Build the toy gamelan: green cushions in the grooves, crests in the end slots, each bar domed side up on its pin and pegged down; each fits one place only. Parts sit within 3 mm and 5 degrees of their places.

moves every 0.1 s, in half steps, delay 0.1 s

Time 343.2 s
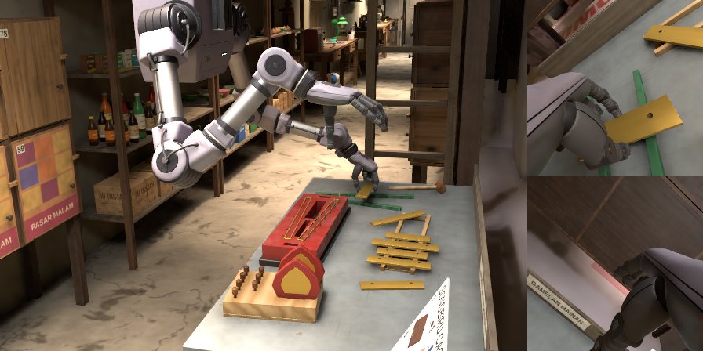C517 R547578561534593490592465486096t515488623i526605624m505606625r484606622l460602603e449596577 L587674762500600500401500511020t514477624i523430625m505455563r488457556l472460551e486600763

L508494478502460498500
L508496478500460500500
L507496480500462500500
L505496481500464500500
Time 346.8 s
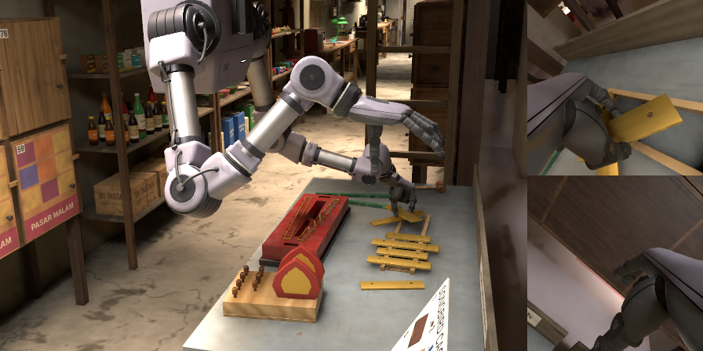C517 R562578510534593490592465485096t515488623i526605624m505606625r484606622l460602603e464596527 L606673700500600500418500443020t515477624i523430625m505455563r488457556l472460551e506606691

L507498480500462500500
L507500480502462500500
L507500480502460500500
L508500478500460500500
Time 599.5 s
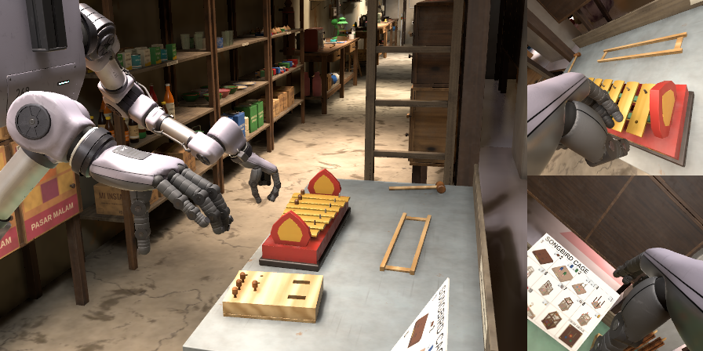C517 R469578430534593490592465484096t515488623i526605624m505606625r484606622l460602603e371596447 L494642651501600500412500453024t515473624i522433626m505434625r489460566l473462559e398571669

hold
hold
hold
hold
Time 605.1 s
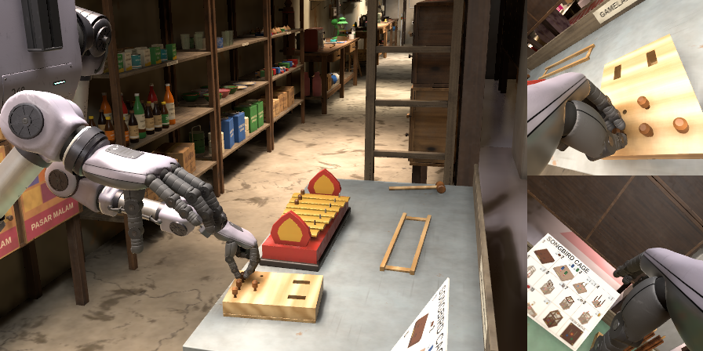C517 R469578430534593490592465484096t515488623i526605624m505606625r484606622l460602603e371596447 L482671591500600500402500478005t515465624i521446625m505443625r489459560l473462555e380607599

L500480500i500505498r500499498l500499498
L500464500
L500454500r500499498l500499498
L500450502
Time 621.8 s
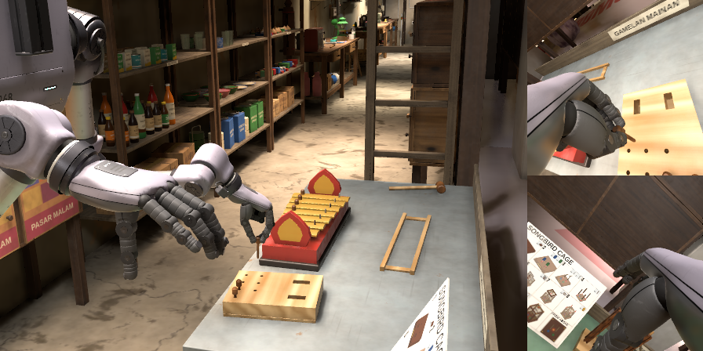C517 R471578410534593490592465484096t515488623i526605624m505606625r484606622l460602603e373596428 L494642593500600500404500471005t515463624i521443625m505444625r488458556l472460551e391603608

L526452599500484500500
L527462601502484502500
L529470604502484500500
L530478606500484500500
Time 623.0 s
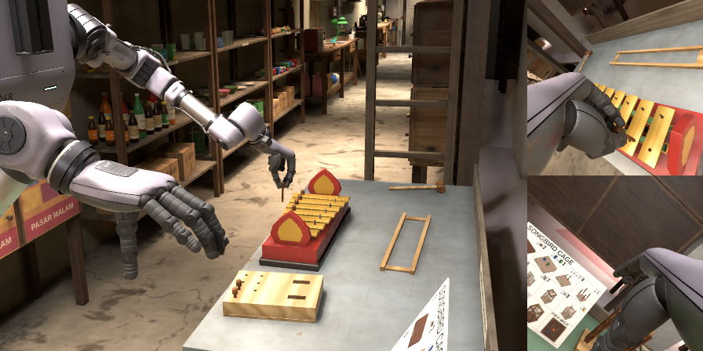C517 R471578410534593490592465484096t515488623i526605624m505606625r484606622l460602603e373596428 L510633656500600500419500441005t515463624i521443625m505445625r488458556l472460551e416549659

L526540597502486500500
L524554585502488500500
L516562562502490500500
L510558533502494500500
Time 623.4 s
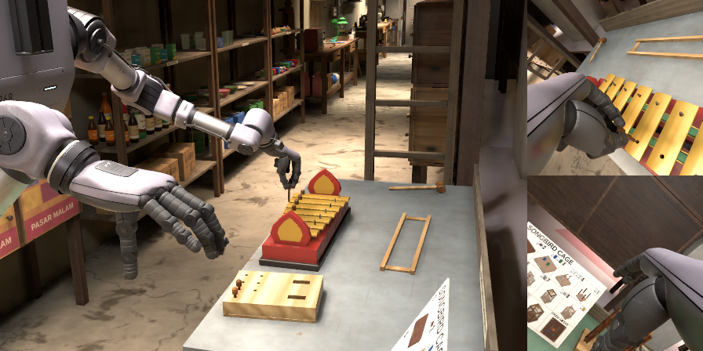C517 R471578410534593490592465484096t515488623i526605624m505606625r484606622l460602603e373596428 L515641676500600500426500433005t515463624i521443625m505445625r488458556l472460551e417566650

L505544513
L502524502502500500500
hold
hold
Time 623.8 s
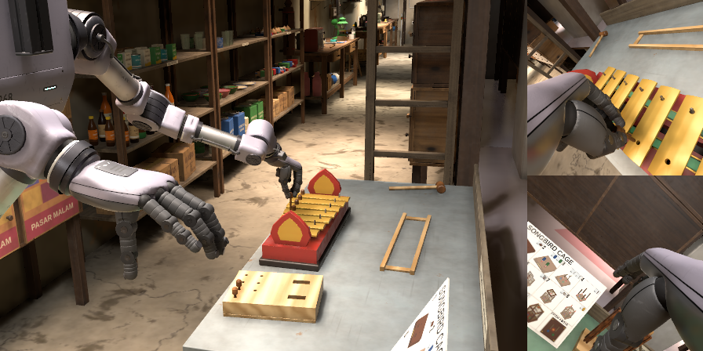C517 R471578410534593490592464484096t515488623i526605624m505606625r484606622l460602603e373596428 L516649679500600500427500432005t515463624i521443625m505445625r488458556l472460551e421576643

hold
hold
hold
L500500498
hold
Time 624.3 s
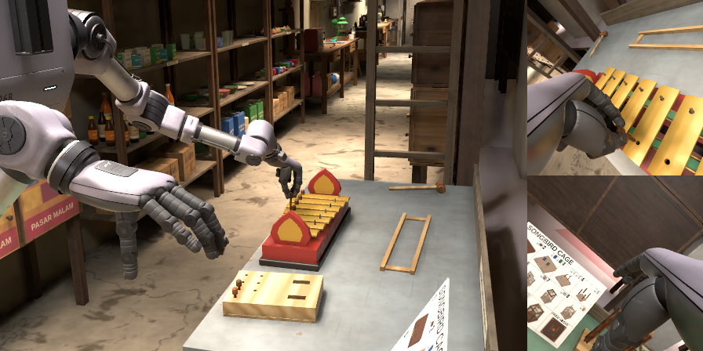C517 R471578410534593490592465484096t515488623i526605624m505606625r484606622l460602603e373596428 L516649679500600501427501432005t515463624i521443625m505445625r488458556l472460551e421576642

hold
hold
L498504500
L498508500504500497500t504481493r500499500l500499500
L498512498508500497500
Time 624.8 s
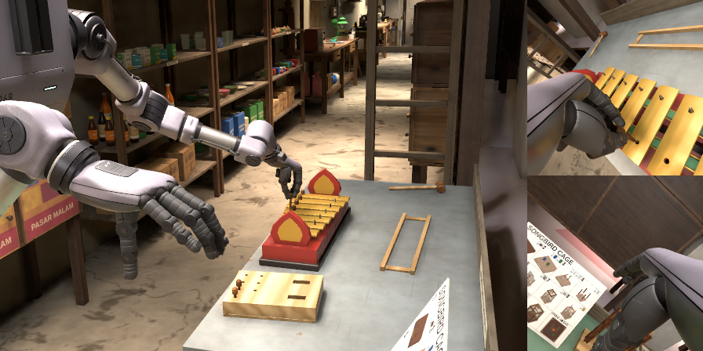C517 R471578410534593490592465484096t515488623i526605624m505606625r484606622l460602603e373596428 L516649679500600501427501432005t515463624i521443625m505445625r488458556l472460551e421576642

L498512498
L500512498
L502510500
L500508500
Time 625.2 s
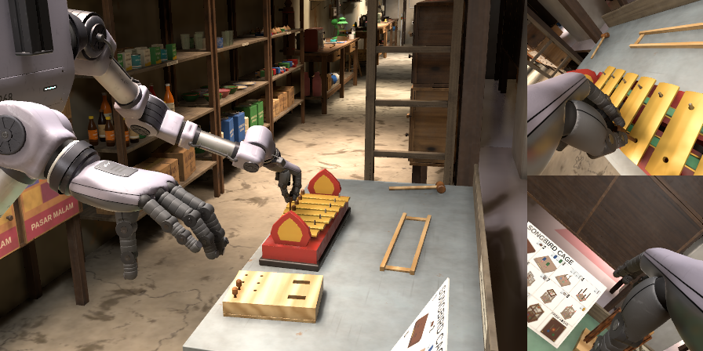C517 R471578410534593490592465484096t515488623i526605624m505606625r484606622l460602603e373596428 L516652679502600504427504432005t516464624i521443625m505445625r488457556l472460551e421579640

L500506500
L500506500
L500508500t502481493m500508496
L500510500
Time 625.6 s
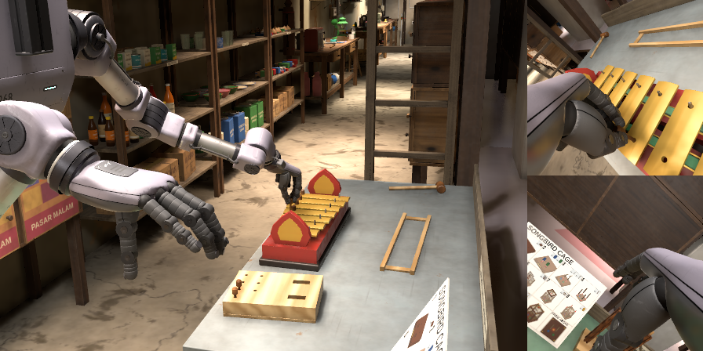C517 R471578410534593490592464484096t515488623i526605624m505606625r484606622l460602603e373596428 L516653679502600504427504432005t516464624i521443625m505445625r488457556l472460551e421580639

L500510500
L500510500
L500510500
L498512500
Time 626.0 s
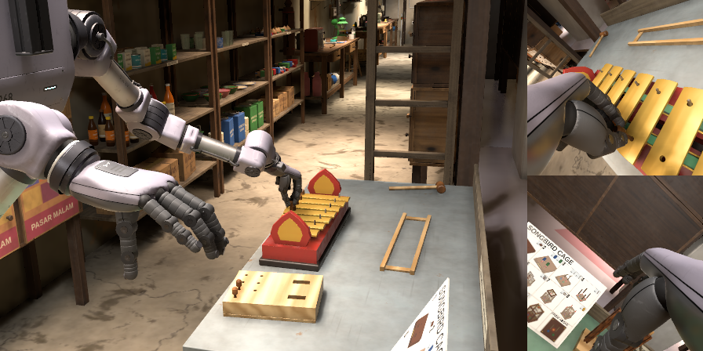C517 R471578410534593490592465484096t515488623i526605624m505606625r484606622l460602603e373596428 L516655679502600504427504432005t516464624i521443625m505445625r488457556l472460551e422581637

L500512498
L500512498
L500510498
L500508500
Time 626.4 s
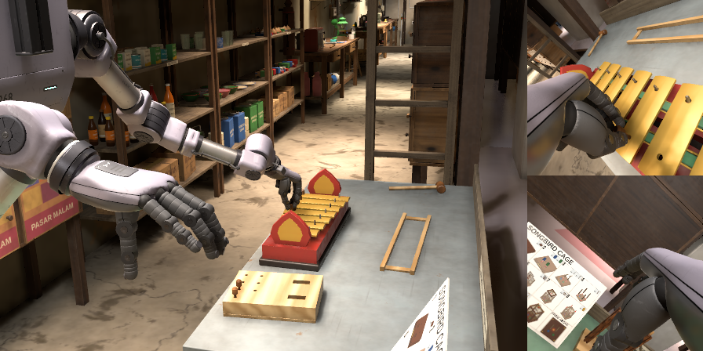C517 R471578410534593490592465484096t515488623i526605624m505606625r484606622l460602603e373596428 L516658679502600504427504432005t516464624i521443625m505445625r488457556l472460551e423583636

L500506500
L500506500
L500508500t501481493
L500510500
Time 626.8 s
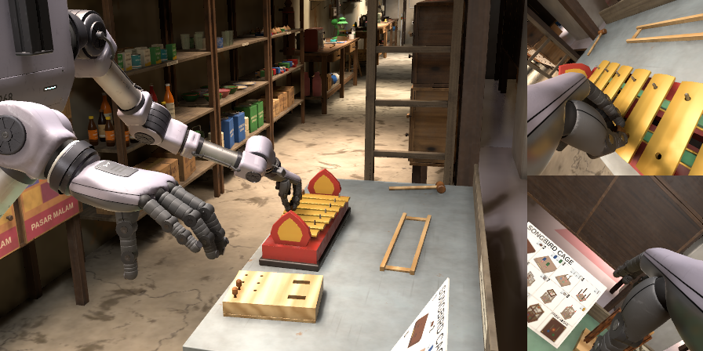C517 R471578410534593490592465484096t515488623i526605624m505606625r484606622l460602603e373596428 L516659679502600504427504432005t516464624i521443625m505445625r488457556l472460551e424583635

L500510500
L500512500
L500512500
L500512498
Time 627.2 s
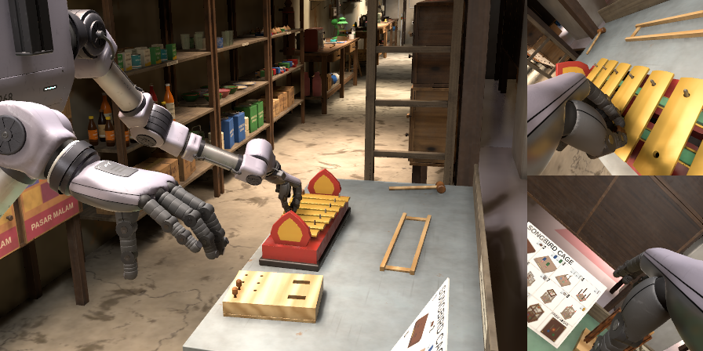C517 R471578410534593490592465484096t515488623i526605624m505606625r484606622l460602603e373596428 L516661679502600504427504432005t515464624i521443625m505445625r488457556l472460551e425584633

L500510500
hold
L500504500
hold
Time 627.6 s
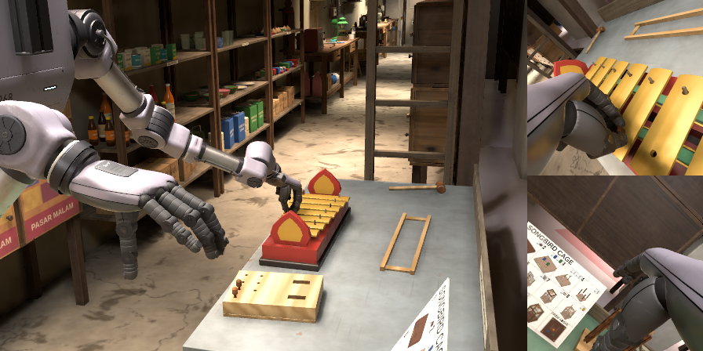C517 R471578410534593490592465484096t515488623i526605624m505606625r484606622l460602603e373596428 L516663679502600504427504432005t515464624i521443625m505445625r488457556l472460551e426585632

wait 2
Lt501490497i500506498m500504498
L498502498t500501500i500501500m500501500
Li500499500m500499500
Li500499500
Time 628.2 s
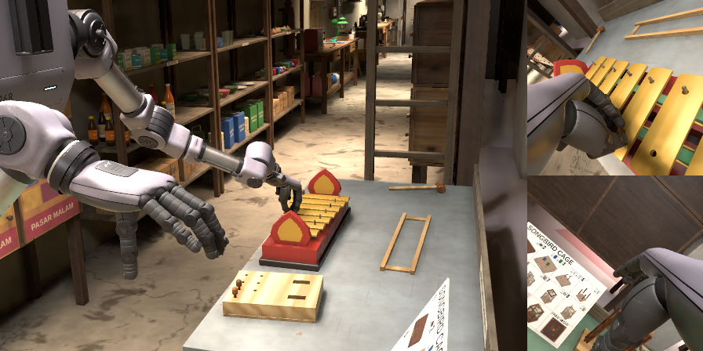C517 R471578410534593490592465484096t515488623i526605624m505606625r484606622l460602603e373596428 L516663679502600504427504432007t515465625i521442626m505444625r488457556l472460551e426585632

Lt500500499i500499500m500499500
L500502500t500501500i500498500m500499500
Lt500504500i501494500m500495500
Lt500507500i501491500m500490500r500502505l500502504
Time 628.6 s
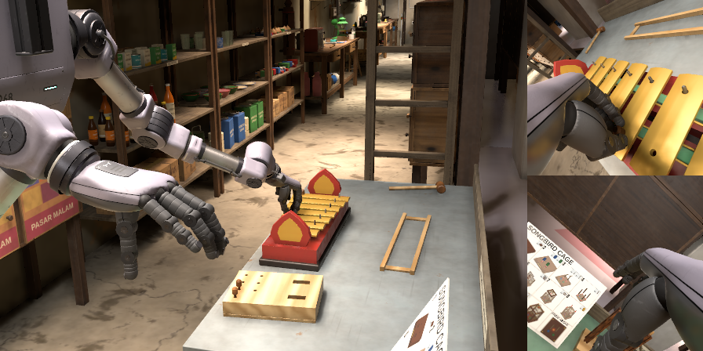C517 R471578410534593490592465484096t515488623i526605624m505606625r484606622l460602603e373596428 L516663679502600504427504432009t515466624i521442625m505443625r488457556l472460551e426585632

Lt500506500i501490500r500501505l501503506
L500500500t500503500i501492500m500495500r500501505
L500482500m500499500r500501505l500501504
L499460496t500499500i500501500m500501500r500501505l500500503
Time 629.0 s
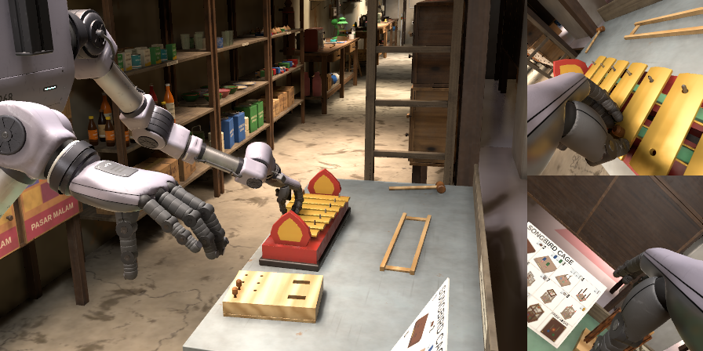C517 R471578410534593490592465484096t515488623i526605624m505606625r484606622l460602603e373596428 L516663679502600504427504432025t515473624i522432625m505433625r488458560l473462556e426585631

L492440481500502500500i500503500r500501504
L485432460500506500500i500504500
L476438433500510500500
L468450414498514500500
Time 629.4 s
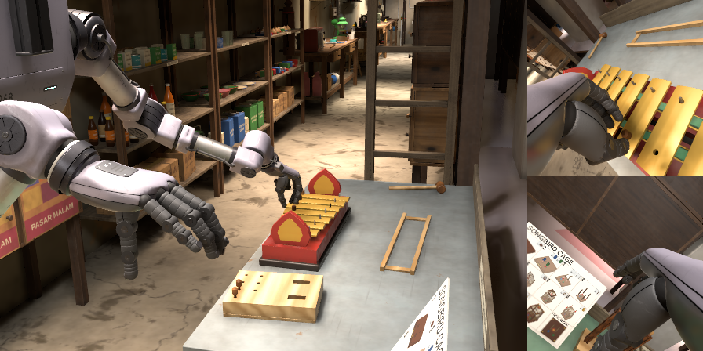C517 R471578410534593490592465484096t515488623i526605624m505606625r484606622l460602603e373596428 L513650673502600505425505434022t515472624i522434625m505434625r489459565l473462559e415576644

L464464403496516501500
L461472397496516503500
L461482399496516503500
L463488397496518503500
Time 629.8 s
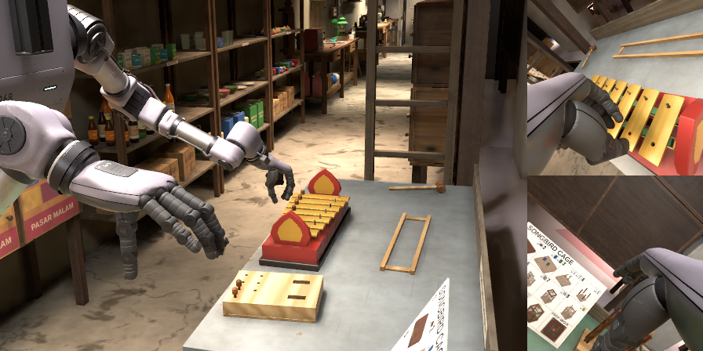C517 R471578410534593490592465484096t515488623i526605624m505606625r484606622l460602603e373596428 L506643653502600504418504442022t515472624i522435625m505434625r489459566l473462559e407569651

L463494397496518503500
L463496397498516500500
L461502397498516500500
L461506397498516502500
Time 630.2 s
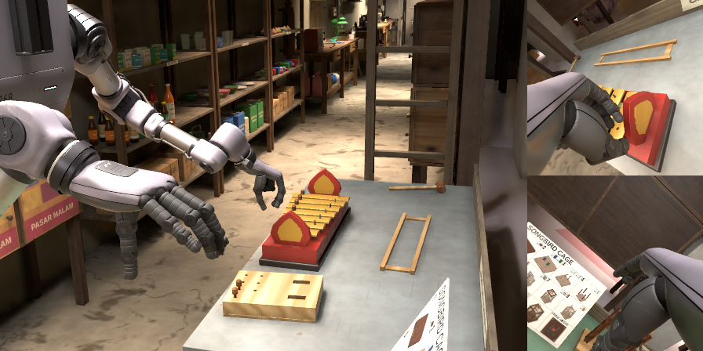C517 R471578410534593490592465484096t515488623i526605624m505606625r484606622l460602603e373596428 L498642631502600503412503453022t515472624i522435625m505434625r489459566l473462559e398577645

L463510399498516502500
L463514401498516500500
L461522399498516500500
L461528399498516502500
